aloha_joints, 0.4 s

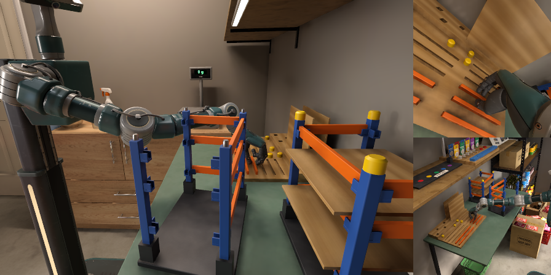R joints 66 0 -56 43 26 -62 40, 760 36 31, 2 0 -100, 100 0 2, 13, tips 15 33 124, 24 61 126, 6 61 126, -10 40 66, -21 39 59. Torso joints 745. Base. Camera 631 -792 400, -6 95 -31, 100 6 -2
[1.151, -0.001, -0.975, 0.754, 0.448, -1.082, 0.693, 0.14, 0.015, 0.033, 0.124, 0.024, 0.061, 0.126, 0.006, 0.061, 0.126, -0.010, 0.040, 0.066, -0.021, 0.039, 0.059, 0.745, 0.000, 0.000, 0.000]

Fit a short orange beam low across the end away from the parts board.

[1.148, -0.005, -0.976, 0.744, 0.446, -1.072, 0.693, 0.11, 0.015, 0.035, 0.124, 0.024, 0.058, 0.126, 0.006, 0.058, 0.126, -0.010, 0.040, 0.067, -0.021, 0.039, 0.059, 0.745, 0.000, 0.000, 0.000]
